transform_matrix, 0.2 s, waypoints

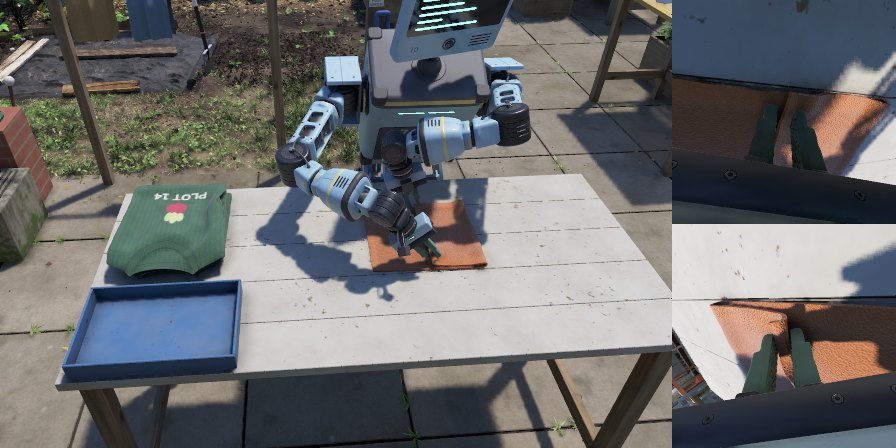R 590 -44 828, -1 64 -77, 2 -77 -64, 15. L 368 -55 831, -1 34 -94, -1 94 34, 16. Base. Camera 1652 -369 1798, -78 5 -63, 7 100 0
right matrix: 1.000 0.016 -0.010 0.590 0.019 -0.771 0.637 -0.044 0.003 -0.637 -0.771 0.828; gripper: 0.015
left matrix: -1.000 -0.012 -0.005 0.368 -0.013 0.939 0.344 -0.055 0.001 0.344 -0.939 0.831; gripper: 0.016
base: 0.000 0.000 0.000

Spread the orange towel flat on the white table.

right matrix: 1.000 0.016 -0.011 0.590 0.019 -0.782 0.623 -0.052 0.001 -0.623 -0.782 0.832; gripper: 0.019
left matrix: -1.000 -0.011 -0.007 0.368 -0.013 0.950 0.311 -0.058 0.003 0.311 -0.951 0.836; gripper: 0.019
